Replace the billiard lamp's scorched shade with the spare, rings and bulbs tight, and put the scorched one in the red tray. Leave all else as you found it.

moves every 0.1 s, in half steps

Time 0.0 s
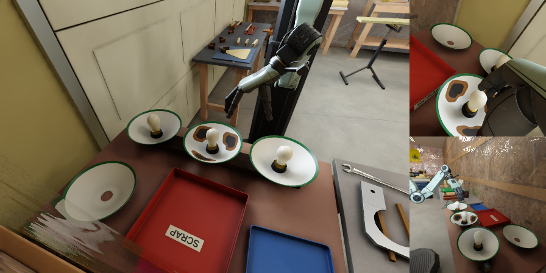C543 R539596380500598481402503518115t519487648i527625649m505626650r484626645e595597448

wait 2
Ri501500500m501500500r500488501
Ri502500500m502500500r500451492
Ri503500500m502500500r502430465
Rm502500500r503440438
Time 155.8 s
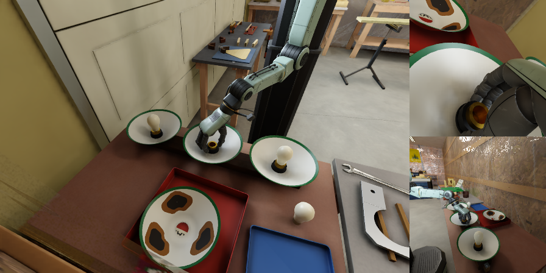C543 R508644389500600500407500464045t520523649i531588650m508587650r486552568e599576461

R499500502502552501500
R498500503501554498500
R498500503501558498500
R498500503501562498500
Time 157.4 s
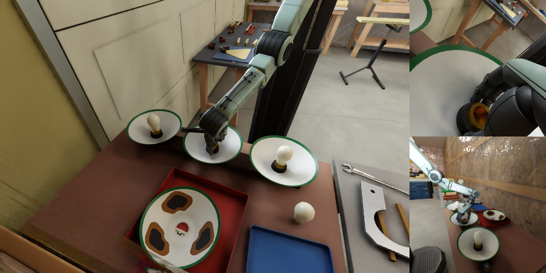C543 R508644389499600501529500596046t517522649i531587650m508588650r486552568e557551415

R502500501499544497500i500501500m500501500
Rt500499500
Ri500501500m500501500
Rt500498500i500502500m500502500
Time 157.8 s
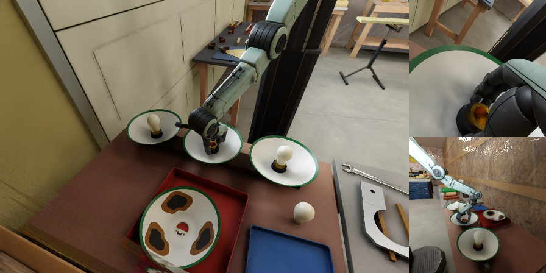C543 R508644389499600501547500588050t517520649i531588650m508589650r486552568e551546413

Rt501495500i500506500m500507500r500499502
R500500500t502494500i500507500r500497507
Rt502497500r500497508
R500498500500496500500t501500500r500498508
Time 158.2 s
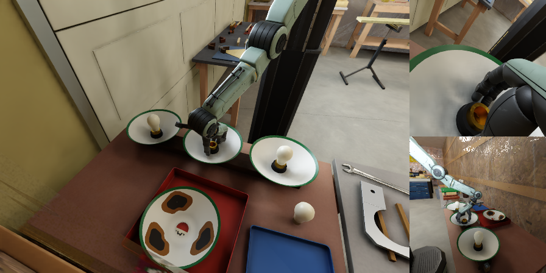C543 R508644389500600501546500589062t519515649i531595650m508596650r486549574e551546412

R500500500500474500500r500499505
R502500501500448500500t501501500r500500503
R503500499500432500500r500500502
R503500499500424500500
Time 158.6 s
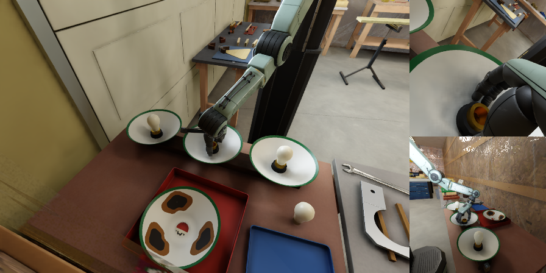C543 R508644389500600500514500599061t519516649i531595650m508596650r486549579e561555417

R502500501500420500500
R502502501500418500500
R500502500499414502500
R500500500501412503500
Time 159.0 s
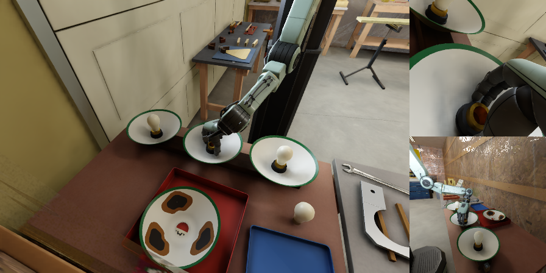C543 R508644389501600500453500588061t519516649i531595650m508596650r486548580e577567430

R502500501501414503500
R502500501499414502500
R500500500499418502500
R500502500499424502500
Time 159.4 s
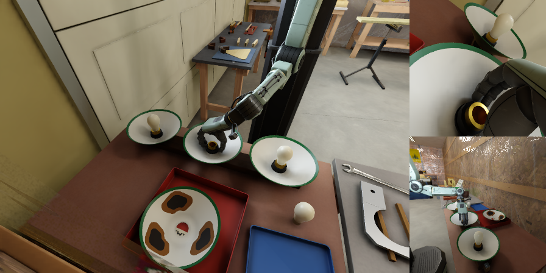C543 R508644389500600501409500542061t519516649i531595650m508596650r486548580e590574447

R500502500499430502500
R500500500497434501500
R500500500498440499500
R500500500500444500500
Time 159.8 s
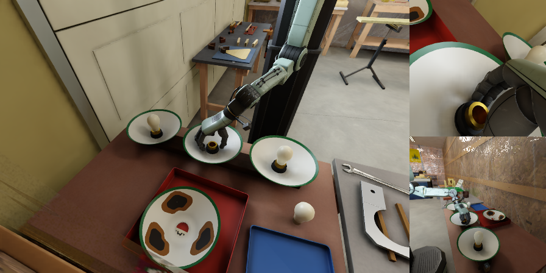C543 R508644389500600501400501493061t519516649i531595650m508596650r486548580e597576457

R500500500499448502500
R499500502497452501500
R499502502498454499500
R500500500500454500500
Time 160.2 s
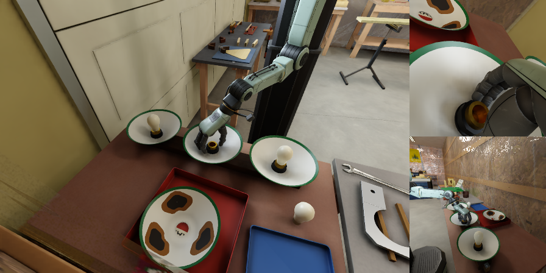C543 R508644390500600501410500456061t519516649i531595650m508596650r486548580e599576461

R500500500500454500500
R500500500498454499500
R498498499498454499500
R500500500500454500500
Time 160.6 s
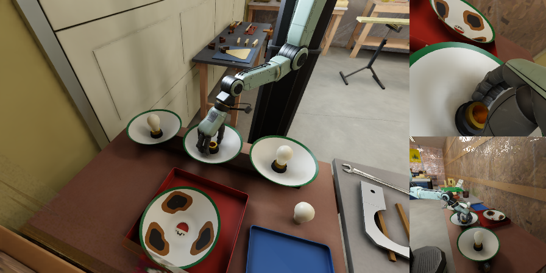C543 R508644389500600500431500427061t519516649i531595650m508596650r486548580e597576460

R502502501500450500500
R500500500500446500500
R497500501500442500500
R499500502501438498500
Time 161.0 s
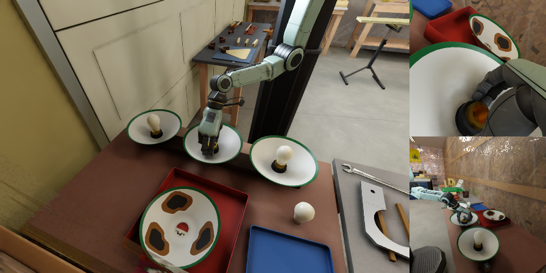C543 R508644389499600500466500406061t519516649i531595650m508596650r486548580e590575458

R500500500501434498500
R500500500501426498500
R500500500501420498500
R499500502501416498500
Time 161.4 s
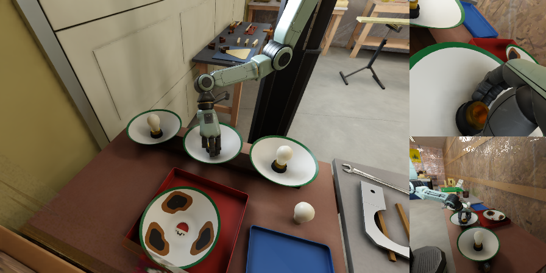C543 R508644389499600500521500402061t519516649i531595650m508596650r486548580e575571452

R499500502501414498500
R500500500501412498500
R500500500503412499500
R500498500503416499500
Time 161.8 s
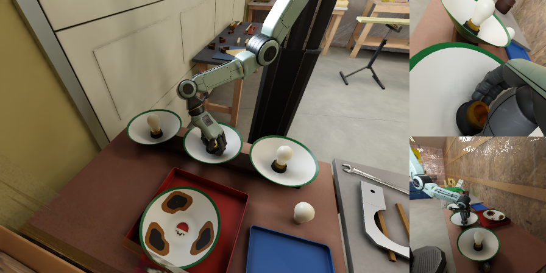C543 R508645389499600499577500436061t519516649i531595650m508596650r486548580e556562441

R500498500504422498500t500502500i500498500m500497499
R502498501504428498500t500505500i500495500m500494499
R502498501503440499500t500505500
R502500501502466501500t500505500i500495500m500495500
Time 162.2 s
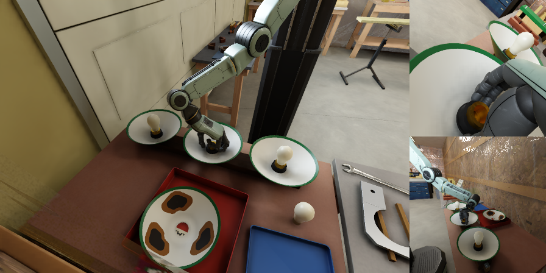C543 R508644389500600499599500485053t520519649i531592650m508592649r486548580e543549429

R502498501502488501500t500504500i500495500m500501500
Rt500504500i500499500m500501500
Rt500499500i500499500m500499500
R498500499500508500500t501510498i499495499m500494499r500500498
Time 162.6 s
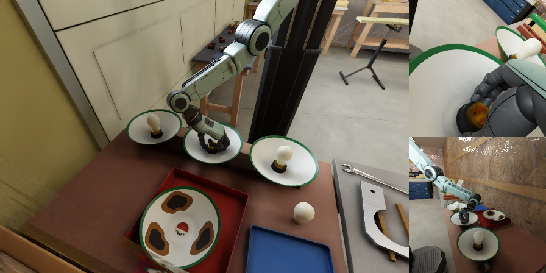C543 R508644390500600500600500490050t519522649i531590650m508592650r486548580e542548427

R498502499500532500500t502521496i499489498m500489498r500500496
R500502500502556501500t502527494i499486497m500486496
R500500500500572500500r500500496
R500500500500578500500t501526494i498484497m499485496r500500497
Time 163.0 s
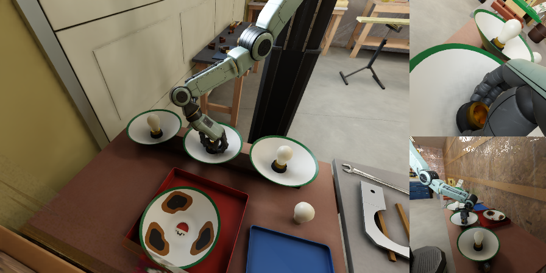C543 R508644389500600501589500454045t520525648i531588650m508590649r486549575e549556436

R500502500499582502500r500500497
R500502500499584502500i498485497r500501497
R498500499499570502500t502527493r500501497
R497500501499546502500
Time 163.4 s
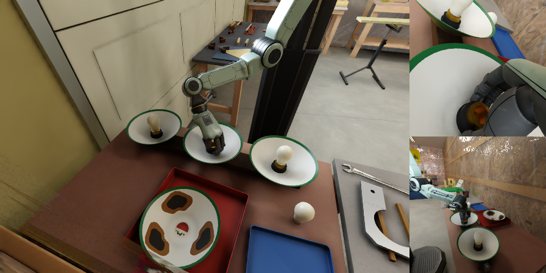C543 R509644389500600501548501412045t519524648i531587650m508589649r486549571e565568447

R497500501499532502500r500501497
R497500501500528500500
R497500501500528500500
R497500501499530502500m500486496r500502498
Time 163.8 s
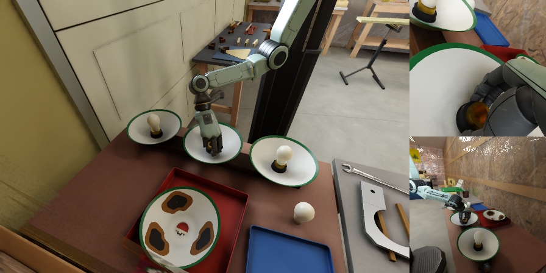C543 R508644389501600500526500403045t520524648i531588650m508589649r486550568e572571451

R497500501501542503500
R497502501502560501500
R497500501501570503500
R497500501501568503500
